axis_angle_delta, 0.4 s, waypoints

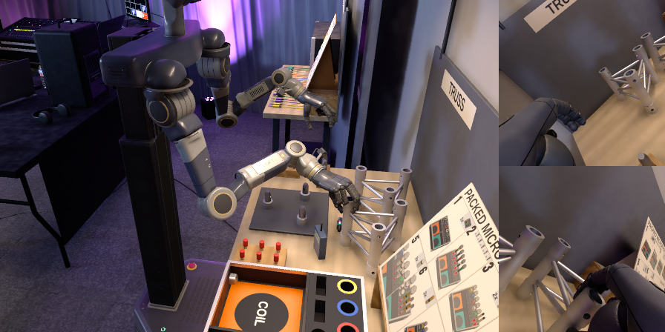R 586 -135 136, 42 -25 -87, 75 -43 49, 31, tips 15 22 124, 24 69 125, 6 67 125, -9 40 61, -21 39 55. L 477 260 232, 29 -11 -95, -92 25 -31, 70, tips 15 -4 124, 23 -90 125, 6 -89 125, -10 -40 66, -21 -39 60. Base. Camera 500 -1184 861, -18 85 -49, 98 20 -2

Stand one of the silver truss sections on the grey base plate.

right position: -0.2 -0.2 2.0; rotation: -0.14 -0.77 0.62 0.8; gripper: 1.7; thumb: 0.3 2.2 -0.6; index: -0.1 -1.0 -0.2; middle: 0.1 -1.0 -0.3; ring: 0.0 0.0 -0.4; little: 0.0 0.1 -0.2
left position: 0.0 0.0 0.0; rotation: 0.91 -0.38 -0.18 0.1; gripper: 7.0; thumb: 0.0 0.0 0.0; index: 0.0 0.0 0.0; middle: 0.0 0.0 0.0; little: 0.0 0.0 0.0
base: 0.0 0.0 0.0
